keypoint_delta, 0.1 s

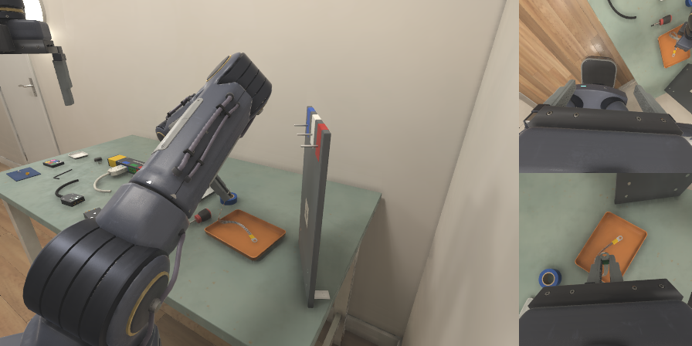R -98 384 699, 56 83 -4, -6 0 -100, 12. L -398 83 491, 0 100 0, 95 0 30, 110. Camera 1310, 0 41 91, 100 1 0

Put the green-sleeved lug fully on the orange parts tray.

R511533470482511489483511514 L500500500500500500500500500
